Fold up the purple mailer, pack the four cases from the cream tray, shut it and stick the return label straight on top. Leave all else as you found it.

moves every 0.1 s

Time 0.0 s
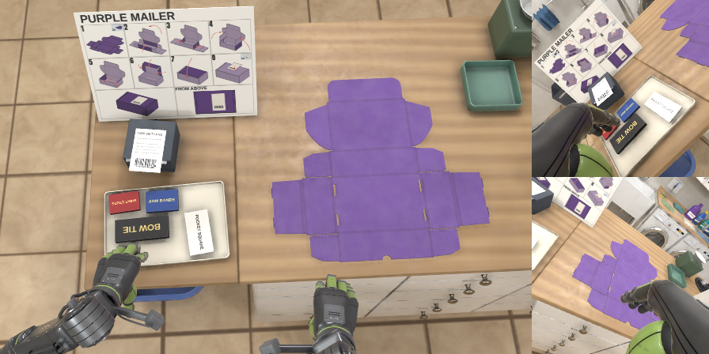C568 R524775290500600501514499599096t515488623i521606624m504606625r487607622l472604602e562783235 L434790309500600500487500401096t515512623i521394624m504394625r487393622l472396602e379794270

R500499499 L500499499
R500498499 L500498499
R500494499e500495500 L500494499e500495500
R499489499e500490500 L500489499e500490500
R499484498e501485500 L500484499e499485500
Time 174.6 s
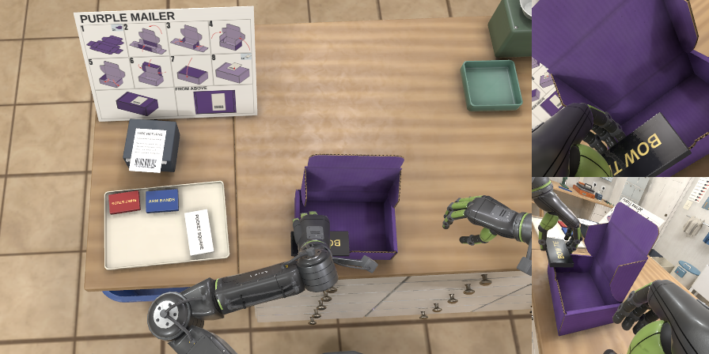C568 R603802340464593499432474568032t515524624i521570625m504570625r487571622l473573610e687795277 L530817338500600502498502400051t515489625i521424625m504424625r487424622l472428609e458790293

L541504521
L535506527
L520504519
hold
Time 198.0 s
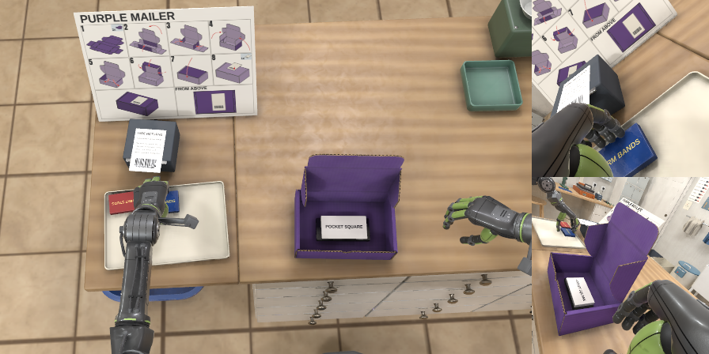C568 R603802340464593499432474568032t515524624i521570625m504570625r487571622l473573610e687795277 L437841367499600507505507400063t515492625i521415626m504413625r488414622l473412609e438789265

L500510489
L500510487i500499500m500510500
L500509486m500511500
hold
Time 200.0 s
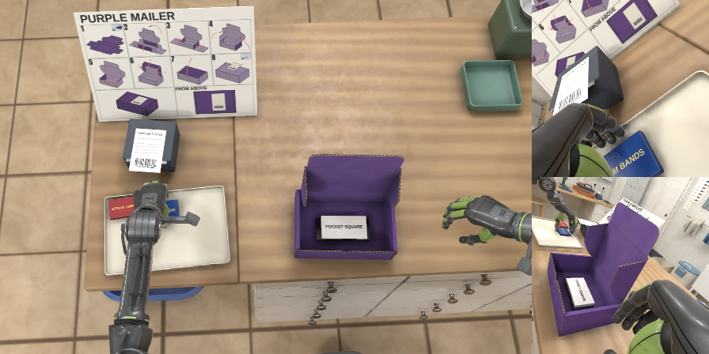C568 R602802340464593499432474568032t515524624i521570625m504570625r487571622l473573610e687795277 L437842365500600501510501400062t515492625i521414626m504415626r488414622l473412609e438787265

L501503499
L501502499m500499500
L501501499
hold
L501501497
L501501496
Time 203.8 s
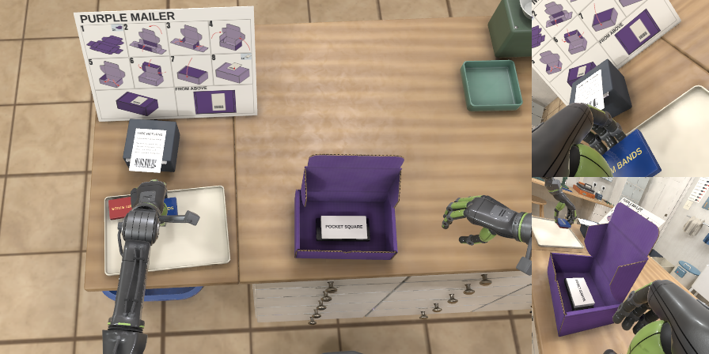C568 R602802340464593499432474568032t515524624i521570625m504570625r487571622l473573610e687795277 L438828362500600501510501400050t516489624i521424625m504424625r488424621l473426609e436783261

L522471490
L533481490500502500500
L542488489500502500500
L548493487500502500500
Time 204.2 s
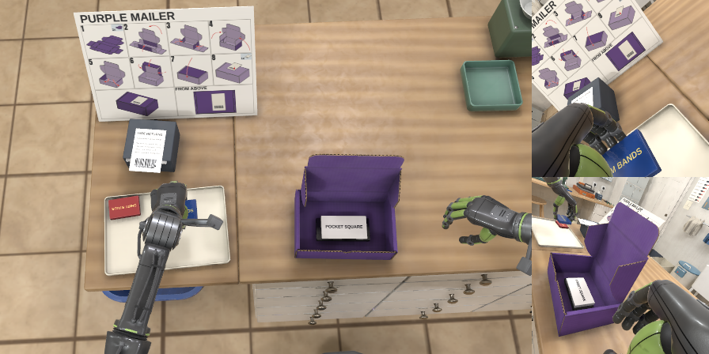C568 R602802340464593499432474568032t515524624i521570625m504570625r487571622l473573610e687795277 L453821357499600501507501400050t515489624i521424625m504424625r488424622l473426609e435781259

L550495487500503499500t499477497m500504499
L550495487499503499500
L551495487499502500500
L549495486500502500500e504502512
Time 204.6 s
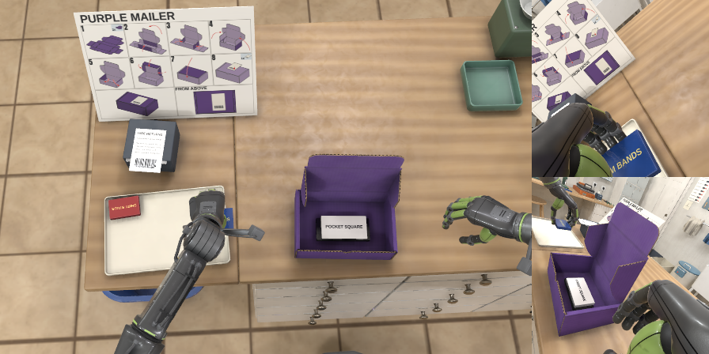C568 R602802340464593499432474568032t515524624i521570625m504570625r487571622l473573610e687795277 L475819351500600501504501400050t515489624i521424625m504424625r488424622l473426609e436782261

L549495484500503500500e505501514
L548495482
L548496480499502499500
L547497480499502499500
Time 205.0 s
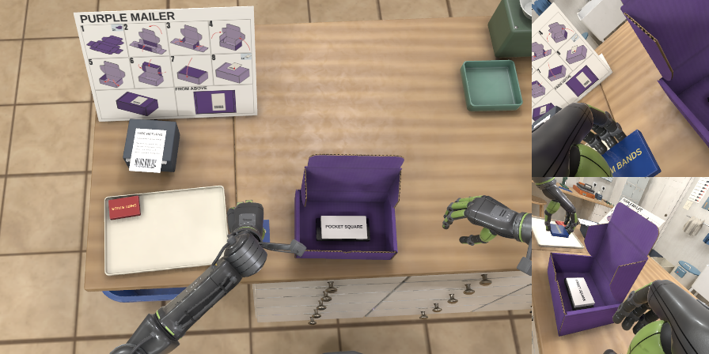C568 R603802340464593499432474568032t515524624i521570625m504570625r487571622l473573610e687795277 L495818343500600501501501400050t514489624i521424625m504423625r488424622l473426609e438784267

L547497480500502500500
L547497482500502500500
L547497486500502500500
L549497492500502500500
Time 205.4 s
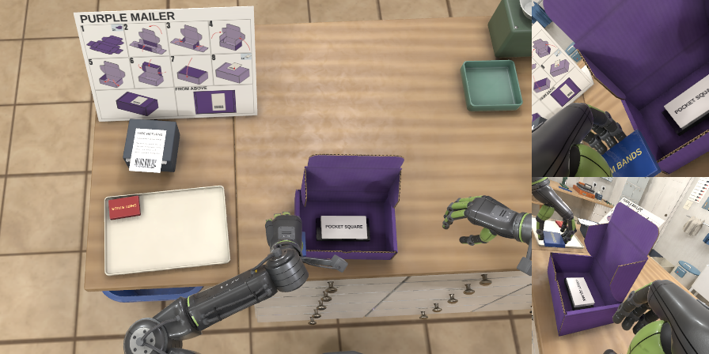C568 R603802340464593499432474568032t515524624i521570625m504570625r487571622l473573610e687795277 L516817337500600501498501400050t514489624i521424625m504423625r488424622l473426609e445788279

L550498497499502500500
L549500503e538505541
L547501510500501500500
L545503517
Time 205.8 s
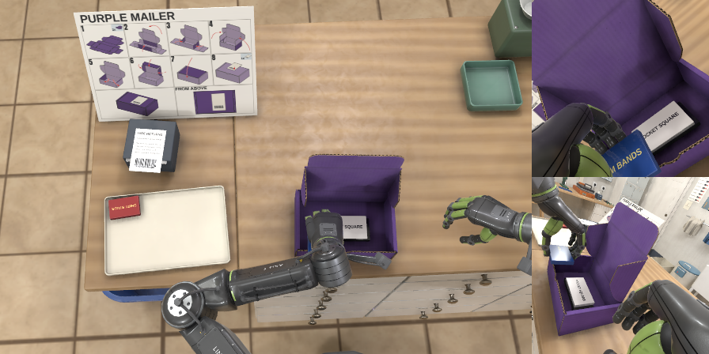C568 R603802340464593499432474568032t515524624i521570625m504570625r487571622l473573610e687795277 L537817340500600501496501400050t514489624i521424625m504423625r488424622l473426609e462791296

L542506524
L530506521
L513502510
hold
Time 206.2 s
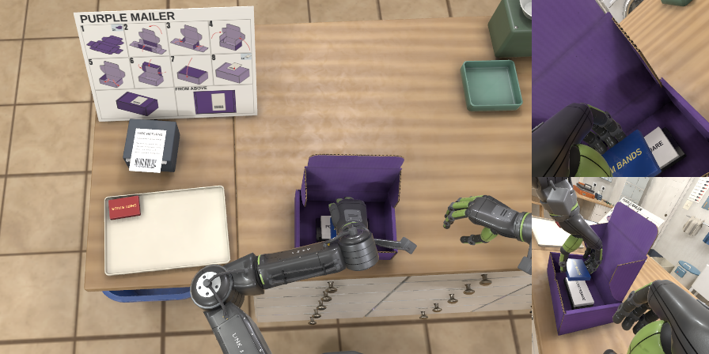C568 R603802340463593499432474568032t515524624i521570625m504570625r487571622l473573610e687795277 L548820347500600501496501400050t514489624i521424625m504423625r488424622l473426609e475793304

hold
hold
hold
hold
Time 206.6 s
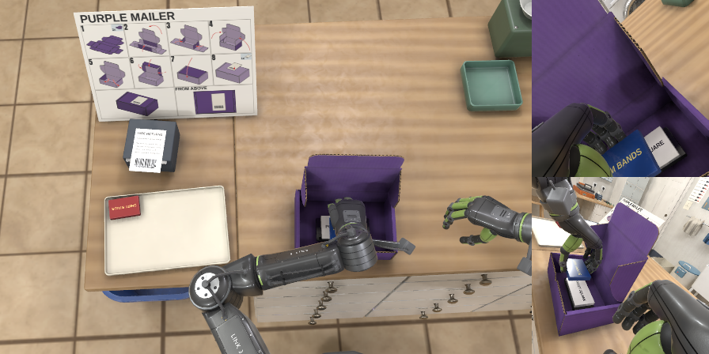C568 R603802340464593499432474568032t515524624i521570625m504570625r487571622l473573610e687795277 L547820347500600501496501400050t514489624i521424625m504423625r488424622l473426609e474793304

L499499499
hold
hold
L499513509501500500500
L499528519502500499500
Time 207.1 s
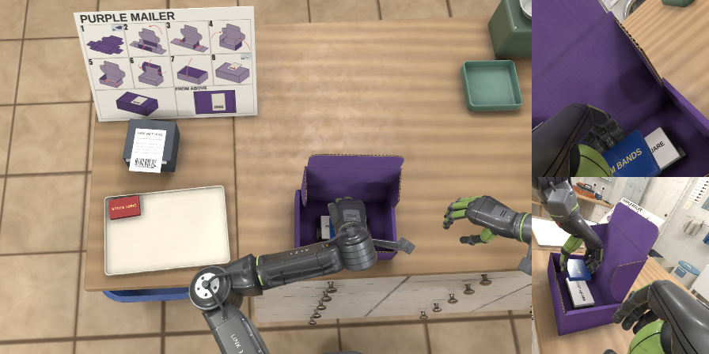C568 R603802340464593499432474568032t515524624i521570625m504570625r487571622l473573610e687795277 L547822348500600501496501400050t514489624i521424625m504423625r488424622l473426609e474794304

L499534517
L499531509e500511495
L500523503
L499513500t499483498i500509499r500503500
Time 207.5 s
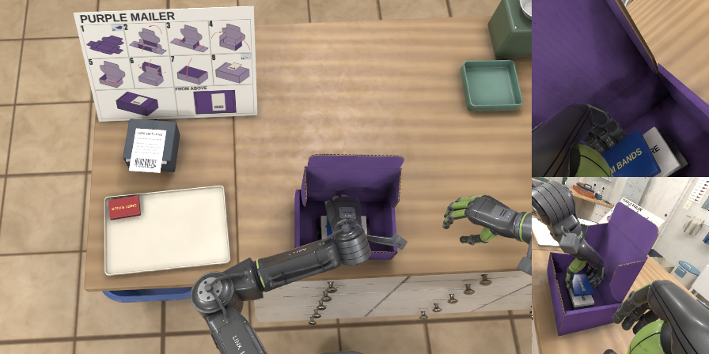C568 R603802340464593499432474568032t515524624i521570625m504570625r487571622l473573610e687795277 L548835354500600502496502400050t514489624i521424625m504423625r488424622l473426609e474799302

L499506498t500494500i500503500m500501500r500501500
Lt500501500i500499500m500499500r500499500l500499500
L499499499t500503500i500497500m500497500r500497500l500496500
Lt500505500i500495500m500495500r500495500l500494500
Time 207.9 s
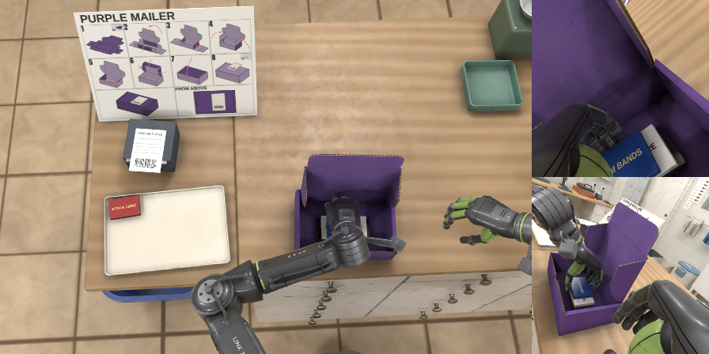C568 R603802340464593499432474568032t515524624i521570625m504570625r487571622l473573610e687795277 L548837353501600502496503400054t514491625i521422625m504422625r487422622l473425609e474800301

Lt500505500i500491500m500492500r500490500l500486500
Lt501502500i500493500r500492500l500489500
Lt501499500i500496500r500495500
hold
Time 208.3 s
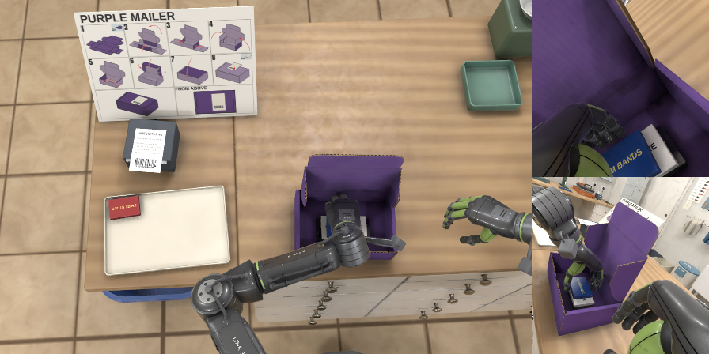C568 R603802340464593499432474568032t515524624i521570625m504570625r487571622l473573610e687795277 L547837353501600503496503400064t515493625i521414625m504414625r487413622l473412609e474800301

hold
Lt500499500
hold
L499495499
L499477497
L497459493r500503500l500502500
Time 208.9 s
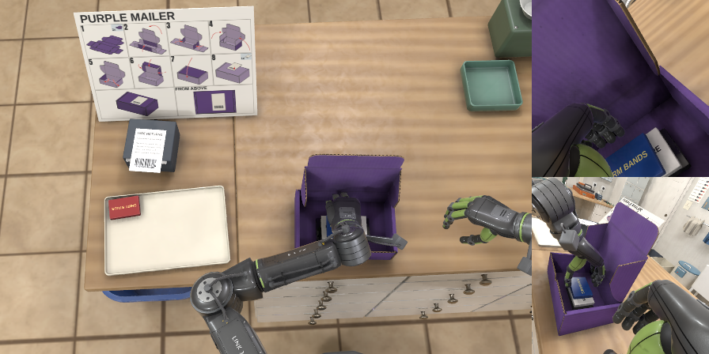C568 R603802340464593499432474568032t515524624i521570625m504570625r487571622l473573610e687795277 L547830353501600503496503400063t515492625i521414625m504414625r487413622l473412609e474798302

L488459482t500494500i500503500m500501500
L478470472499500500500t500497500m500502500
L469480467498500501500t500493500i500504500
L463486468497499501500t500501500i500501500m500500501e468489480
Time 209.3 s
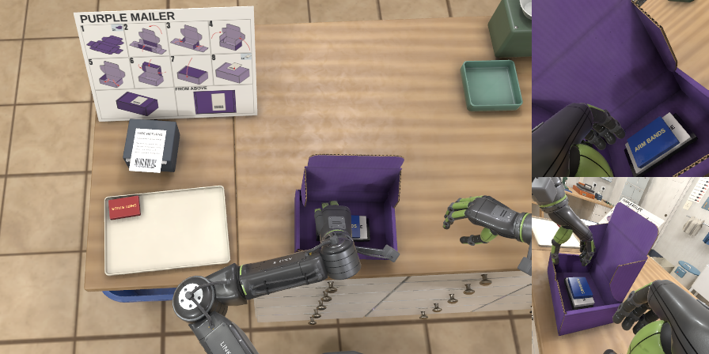C568 R603802340463593499432474568032t515524624i521570625m504570625r487571622l473573610e687795277 L537818341500600502496502400056t515488625i521417625m504416625r487416622l473414609e466793299

L456491477498498500500m500501500e463489472
L451495488500498500500i500499500
L447498494500497500500
L446498498500497500500
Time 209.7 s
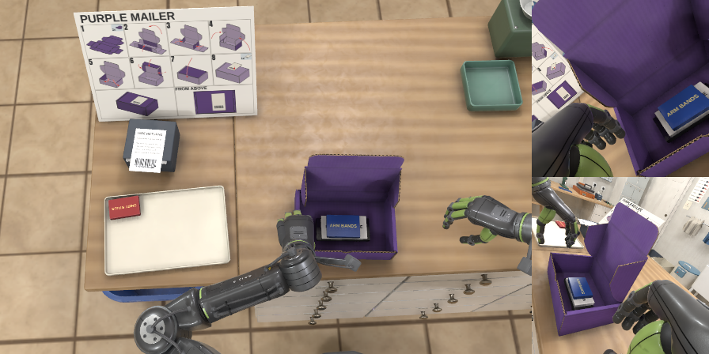C568 R603802340463593499432474568032t515524624i521570625m504570625r487571622l473573610e687795277 L516817337500600501500501400058t515490625i521417625m504416625r487416622l473414609e450789285

L446498502500497500500
L446498505500497500500
L446499508500498500500
L447500510500498500500
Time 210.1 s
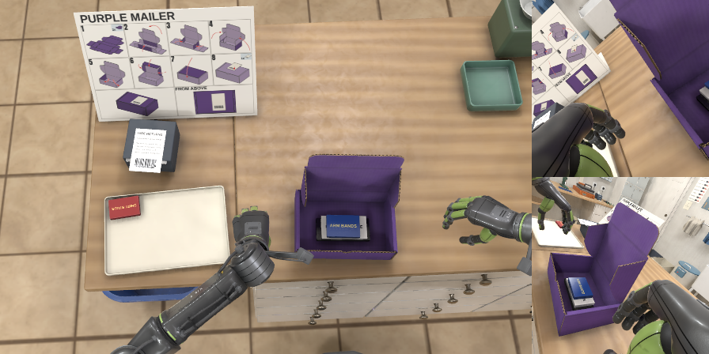C568 R603802340464593499432474568032t515524624i521570625m504570625r487571622l473573610e687795277 L493816340500600501504501400058t515490625i521417625m504416625r487416622l473414609e438784267

L447499511501498500500
L447499511501498500500
L447498511501498500500
L447499511501497500500
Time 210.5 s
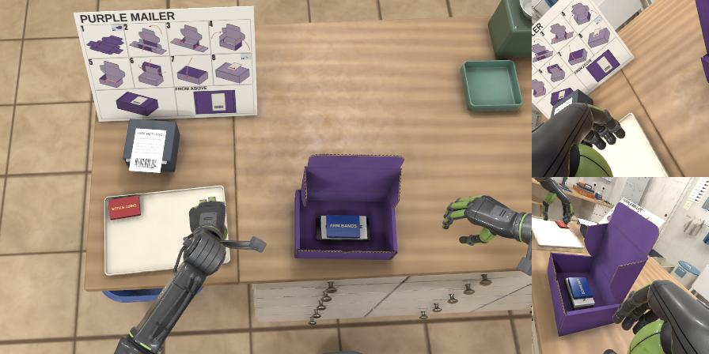C568 R602802340464593499432474568032t515524624i521570625m504570625r487571622l473573610e687795277 L470816346501600501506501400058t515490625i521417625m504416625r487416622l473414609e434779256

L448499511
L448499511501498501500
L447499511500498501500e499495498
L448499511500498500500
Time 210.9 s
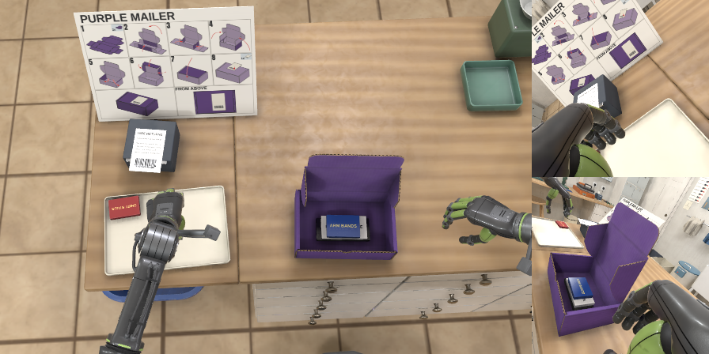C568 R602802340464593499432474568032t515524624i521570625m504570625r487571622l473573610e687795277 L447817351500600501509501400058t515490625i521417625m504416625r487416622l473414609e433777252

L448498511501497500500
L449499511
L449499511501498501500
L448499511501498501500
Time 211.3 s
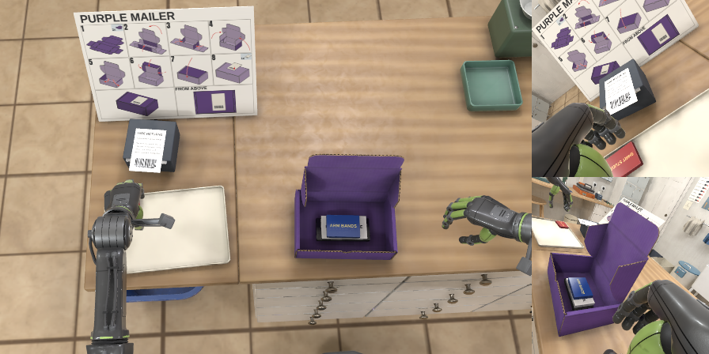C568 R602802340464593499432474568032t515524624i521570625m504570625r487571622l473573610e687795277 L424817357501600502512502401058t515490625i521417625m504416625r487416622l473414609e434778256

L448499511501498501500
L451499511501498501500
L470498506500498501500
L491498501500499501500
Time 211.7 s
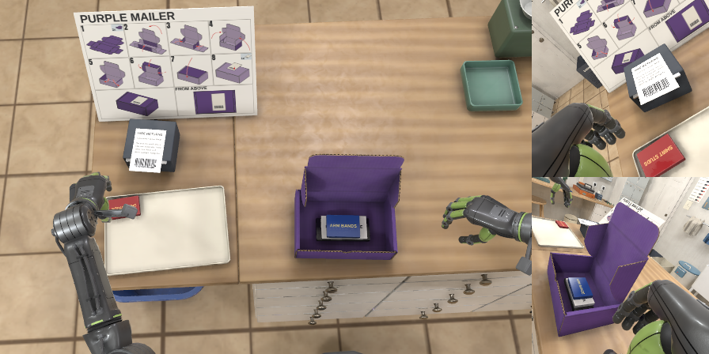C568 R602802340464593499432474568032t515524624i521570625m504570625r487571622l473573610e687795277 L408817361501600502515502401058t515490625i521417625m504416625r487416622l473414609e437780266

hold
hold
hold
hold
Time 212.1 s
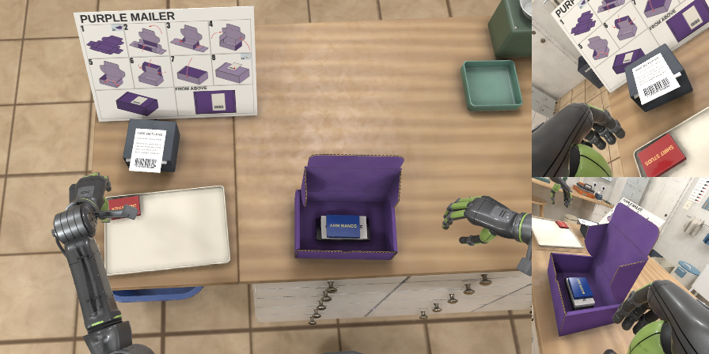C568 R602802340464593499432474568032t515524624i521570625m504570625r487571622l473573610e687795277 L408817361500600503515503401058t515490625i521417625m504416625r487416622l473414609e437780266

L502499500
hold
L502498499
L502498498
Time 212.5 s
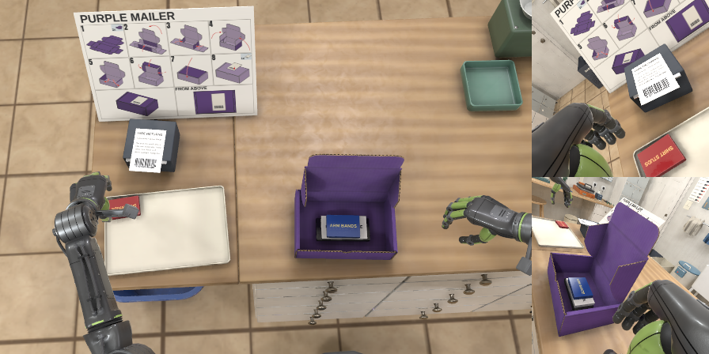C568 R602802340464593499432474568032t515524624i521570625m504570625r487571622l473573610e687795277 L408817361500600503515503401058t515490625i521417625m504416625r487416622l473414609e437780266

hold
L502501500
L507515505
L512531510500499500500
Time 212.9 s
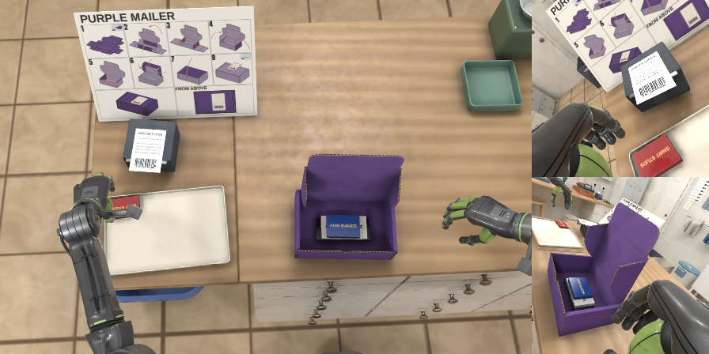C568 R602802340464593499432474568032t515524624i521570625m504570625r487571622l473573610e687795277 L410821362500600503515502401058t515490625i521417625m504416625r487416622l473414609e437781266

L514537512
L512535510e505510507
L507530505
L503524501
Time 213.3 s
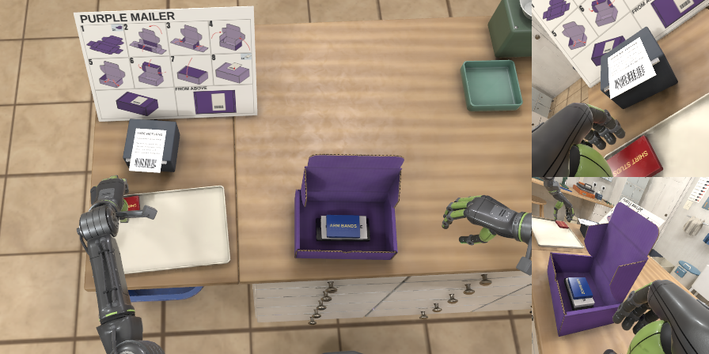C568 R602802340464593499432474568032t515524624i521570625m504570625r487571622l473573610e687795277 L414836366500600502516502401058t515490625i521417625m504416625r487416622l473414609e439786269

L501516499
L501508500
L501503499
hold
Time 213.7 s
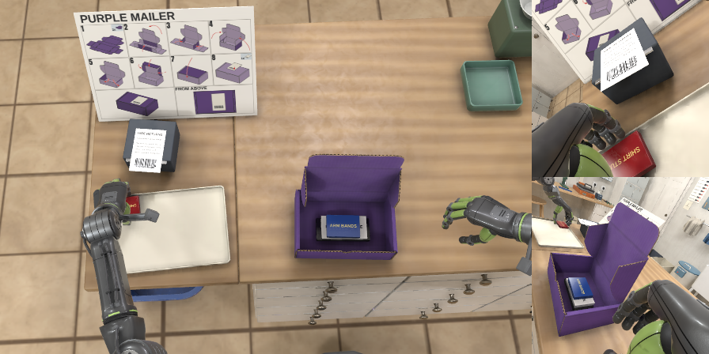C568 R602802340464593499432474568032t515524624i521570625m504570625r487571622l473573610e687795277 L414840366500600503516502401058t515490625i521417625m504416625r487416622l473414609e440788270

L501498495
L502498491
L502498489
L503499490
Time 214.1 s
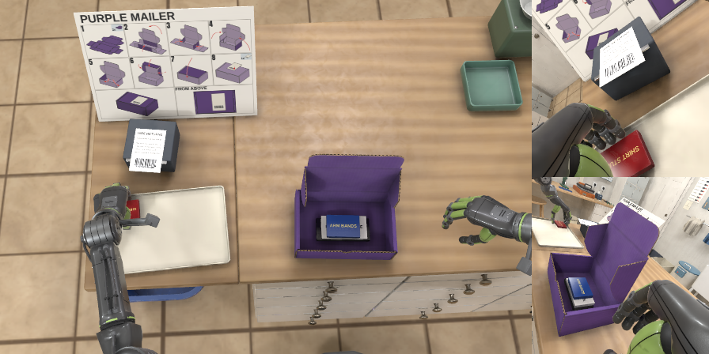C568 R602802340464593499432474568032t515524624i521570625m504570625r487571622l473573610e687795277 L414840363500600503516503401058t515490625i521417625m504416625r487416622l473414609e438787266

hold
hold
L500501500
L500503500
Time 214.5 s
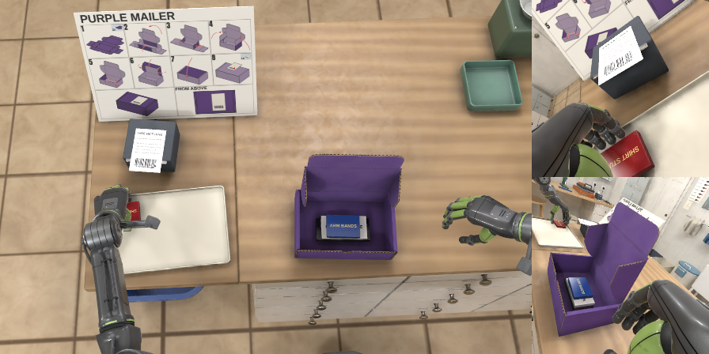C568 R602802340464593499432474568032t515524624i521570625m504570625r487571622l473573610e687795277 L414841363500600503516503401058t515490625i521417625m504416625r487416622l473414609e438787265

L500504500
L501503500
hold
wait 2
Lt500489500i500511500m500511500r500510500l499511500
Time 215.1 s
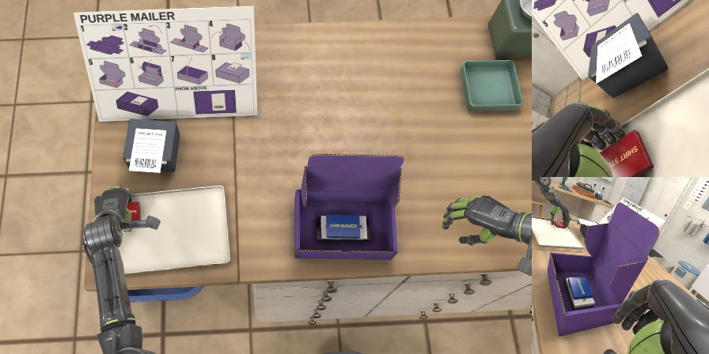C568 R602802340464593499432474568032t515524624i521570625m504570625r487571622l473573610e687795277 L414842363500600502516502401059t515490624i521417625m504416625r487416622l473414609e438788266

Lt501495500i500503500m500501500r500506500l499506500
L501500500t501487499i500506500m500503500r500505500l500505500
Lt502480497i499508499m500503499r500503500l500502500
Lt501479496i499510498m500506499
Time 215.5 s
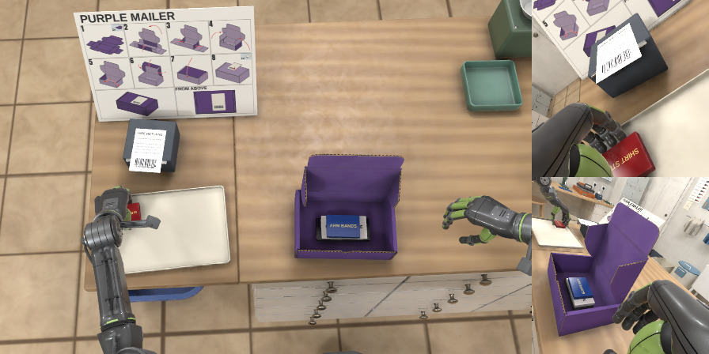C568 R602802340464593499432474568032t515524624i521570625m504570625r487571622l473573610e687795277 L414842363500600502516502401047t515483624i521422626m504421625r487422622l473421609e439788266

Lt501480496i500512498m500507499r500504499l500504500
Li500513498r501505499l500503500
hold
Lt500480496i500512498
L501500500r500504499
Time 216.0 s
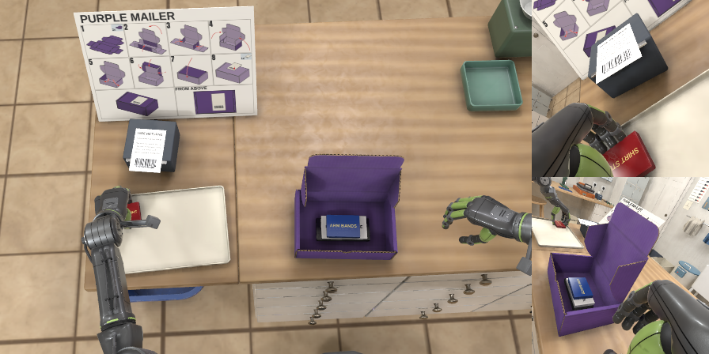C568 R602802340464593499432474568032t515524624i521570625m504570625r487571622l473573610e687795277 L414842363500600502516502401045t516483624i521423625m504423625r488423622l472426609e439788266

L501491498
L501473496
L502460494
L506458492
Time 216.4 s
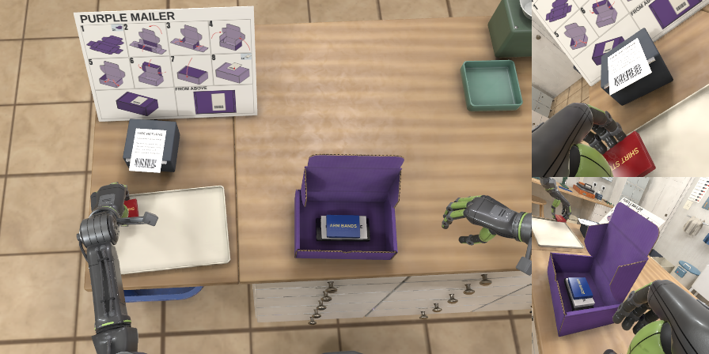C568 R602802340464593499432474568032t515524624i521570625m504570625r487571622l473573610e687795277 L415831362500600503516503401045t516483624i521423625m504423625r487423622l472426609e437785264

L514464492
L523471493500501500500
L533481492500502500500
L543489492500502500500
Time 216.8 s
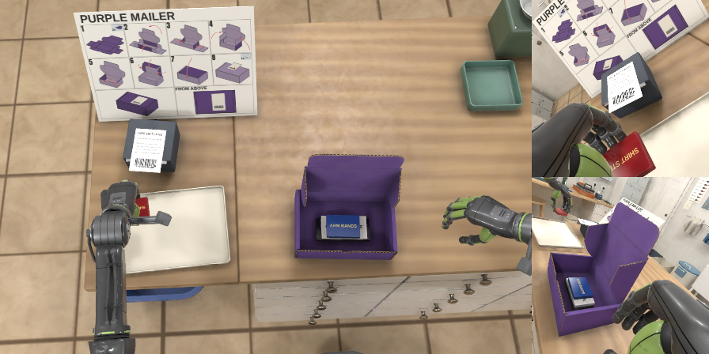C568 R602802340464593499432474568032t515524624i521570625m504570625r487571622l473573610e687795277 L426821358500600503514503401045t516483624i521423625m504423625r487423622l472426609e435780258

L549494491500502500500
L551496491500503499500
L552496491
L551496492499502500500e500497502
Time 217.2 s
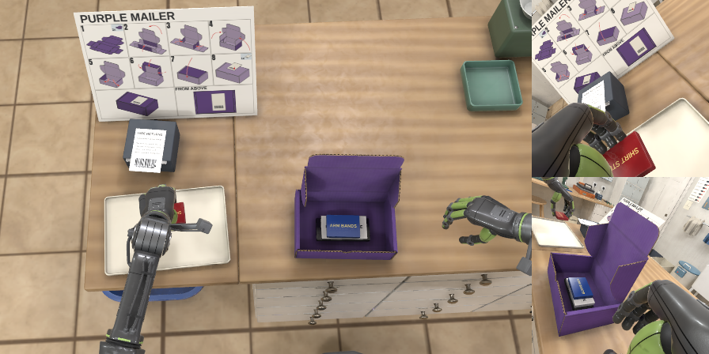C568 R602802340464593499432474568032t515524624i521570625m504570625r487571622l473573610e687795277 L448820355500600503511503401045t516483624i521423625m504423625r487423622l472426609e433780255

L551496492499503500500e501500505
L551495492500503500500e502504507
L551496491500502500500e503506510
L551496491500502499500e505505515
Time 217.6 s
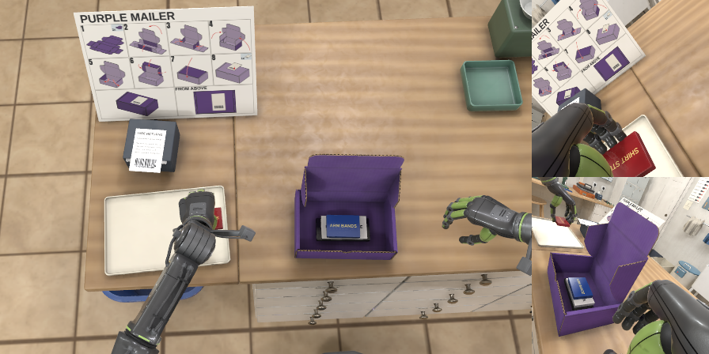C568 R602802340464593499432474568032t515524624i521570625m504570625r487571622l473573610e687795277 L470818351500600503508503400045t516483624i521423625m504423625r487423622l472426609e434780258

L551496490499503499500
L550496488500503500500
L549496484500503500500
L548496481500503500500
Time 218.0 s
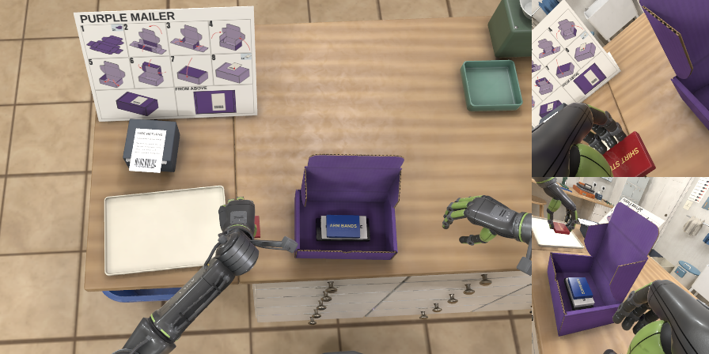C568 R602802340464593499432474568032t515524624i521570625m504570625r487571622l473573610e687795277 L491817345500600503504503400045t516483624i521423625m504423625r487423622l472426609e437783265

L546497480499503500500t499479496r500503500
L546497480499503500500
L547497483500502500500
L548497487500502500500e521508535
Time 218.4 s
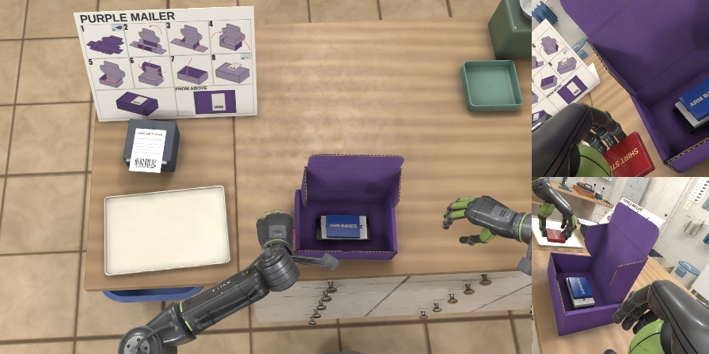C568 R603802340464593499432474568032t515524624i521570625m504570625r487571622l473573610e687795277 L511816338500600503500503400045t515483624i521423625m504423625r487423622l472426609e443788276

L549498492500503500500
L550498497
L550499503499502500500
L547500510
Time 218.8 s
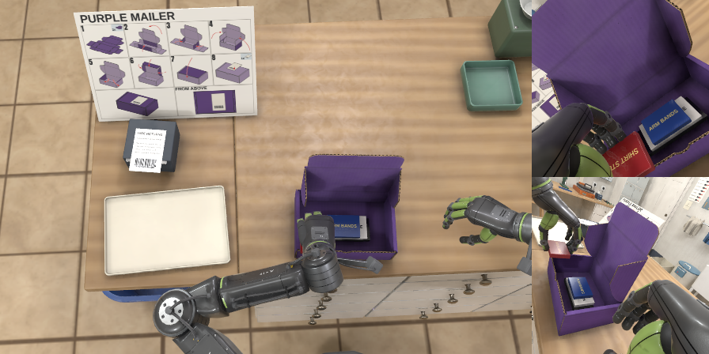C568 R603802340464593499432474568032t515524624i521570625m504570625r487571622l473573610e687795277 L532816338500600502497502400045t514483624i521423625m504423625r487423622l472426609e458791293

L544503517500501500500
L541505524e539501527
L530505521
L513502511
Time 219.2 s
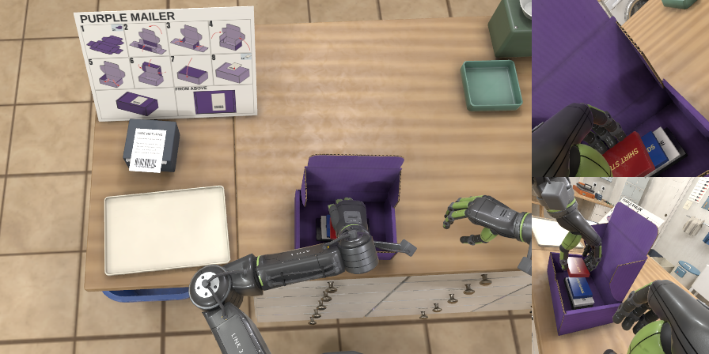C568 R603802340464593499432474568032t515524624i521570625m504570625r487571622l473573610e687795277 L548818346500600502497502400045t514483624i521423625m504423625r487423622l472426609e474792304

hold
hold
hold
hold
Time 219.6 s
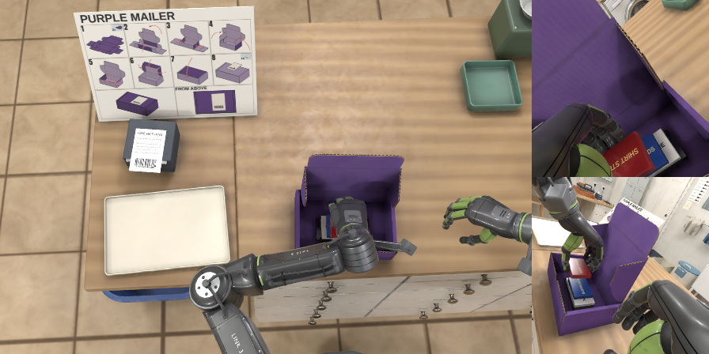C568 R603802340464593499432474568032t515524624i521570625m504570625r487571622l473573610e687795277 L548818347500600503497503400045t514483624i521423625m504423625r487423622l472426609e475792305

L500499499
L499499499
L498499499
hold
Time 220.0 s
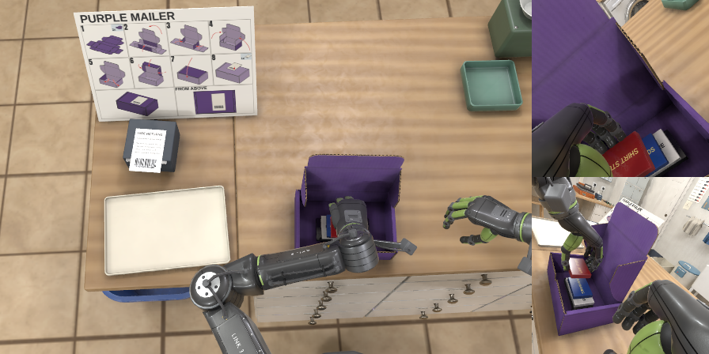C568 R603802340463593499432474568032t515524624i521570625m504570625r487571622l473573610e687795277 L548818347500600503496503400045t514483624i521423625m504423625r487423622l472426609e475792304

hold
hold
L499512509
L499524518
L499529516
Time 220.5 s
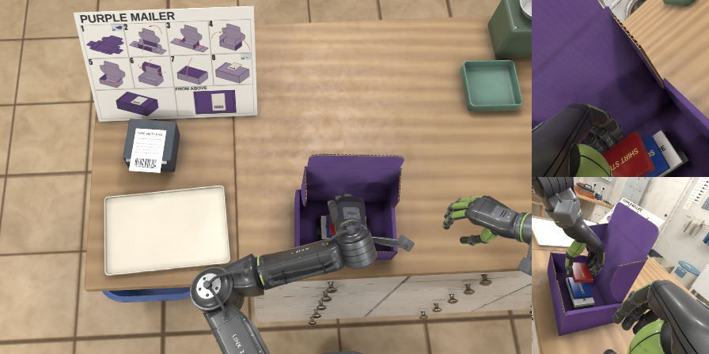C568 R603802340464593499432474568032t515524624i521570625m504570625r487571622l473573610e687795277 L548824351500600502496502400045t514483624i521423625m504423625r487423622l472426609e475795304

L499527508
L499520501
L499512499t501484497i500508499m500504499
L499505499t500495500i500503500m500501500r500501500
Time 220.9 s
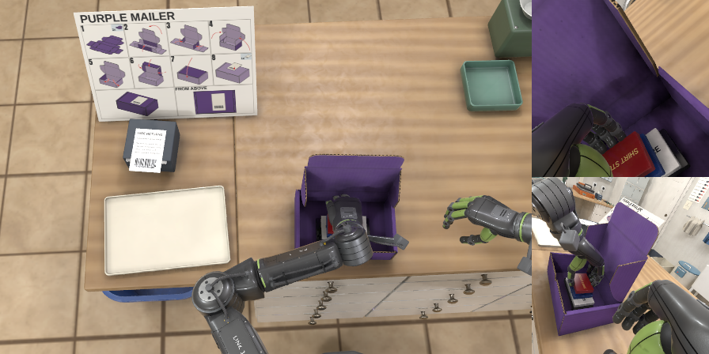C568 R603802340464593499432474568032t515524624i521570625m504570625r487571622l473573610e687795277 L548833353500600503496503400045t515483624i521423625m504423625r487423622l472426609e475799302

Lt500501500i500499500m500499500r500499500l500499500
L499499499t500503500i500497500m500497500r500496500l500496500
Lt500504500i500495500m500495500r500494500l500494500
Lt500506500i500494500m500494500r500494500l501493500
